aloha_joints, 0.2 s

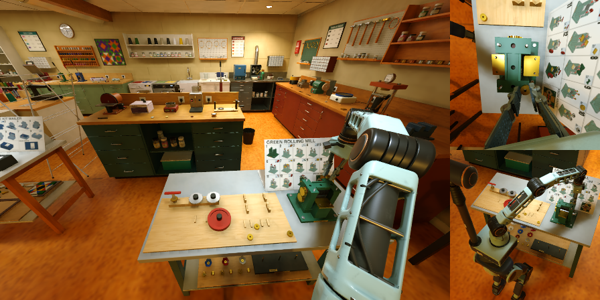R joints 31 48 6 53 -4 79 -143, 593 -306 198, 1 0 -100, 90 44 1, 22. Torso joints 341. Base. Camera 9 143 678, 84 8 -54, 9 -100 0
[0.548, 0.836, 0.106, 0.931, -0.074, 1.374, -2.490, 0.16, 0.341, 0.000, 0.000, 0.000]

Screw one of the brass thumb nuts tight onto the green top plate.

[0.549, 0.838, 0.107, 0.944, -0.075, 1.358, -2.489, 0.11, 0.341, 0.000, 0.000, 0.000]
